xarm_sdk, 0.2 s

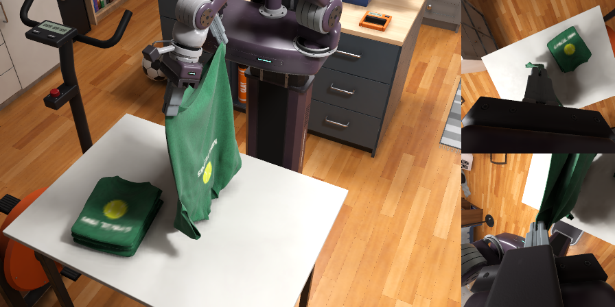R 279 2 1280, 13 52 -85, 49 -78 -40, 2. L 590 39 1281, 38 -13 -92, -52 -85 -10, 3. Base. Camera 1300 578 1984, -63 -35 -69, -47 88 -1
right.set_servo_cartesian([279.0, 2.0, 1280.4, -154.6, -20.6, 22.6])
right.set_gripper_position(17)
left.set_servo_cartesian([589.5, 38.7, 1281.2, -174.0, -23.0, -34.2])
left.set_gripper_position(23)
base.move(0.0, 0.0, 0.0)

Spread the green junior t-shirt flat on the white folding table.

right.set_servo_cartesian([281.1, -0.2, 1293.5, -155.0, -20.3, 21.7])
right.set_gripper_position(0)
left.set_servo_cartesian([599.5, 37.5, 1293.7, -173.3, -26.6, -32.5])
left.set_gripper_position(12)
